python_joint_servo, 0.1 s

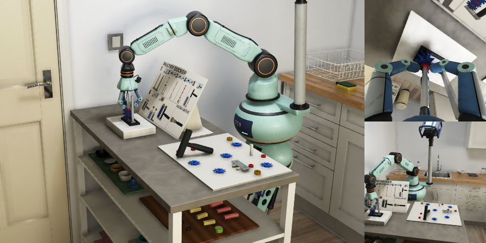R joints 20 48 66 2 61 -111, 593 -214 961, 0 0 -100, 0 100 0, 23, tips 0 -20 131, 17 9 131, -16 9 131. Torso joints 308. Base. Camera 1498 1942 1717, -46 -82 -33, -88 48 1
arm.servo_j([0.343, 0.844, 1.154, 0.035, 1.056, -1.929])
arm.gripper.move(0.023)
arm.move_thumb(0.000, -0.020, 0.131)
arm.move_index(0.017, 0.009, 0.131)
arm.move_middle(-0.016, 0.009, 0.131)
torso.move(0.308)
base.move(0.000, 0.000, 0.000)

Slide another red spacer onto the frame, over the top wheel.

arm.gripper.move(0.047)
arm.move_thumb(0.000, -0.033, 0.133)
arm.move_index(0.027, 0.016, 0.132)
arm.move_middle(-0.028, 0.016, 0.132)
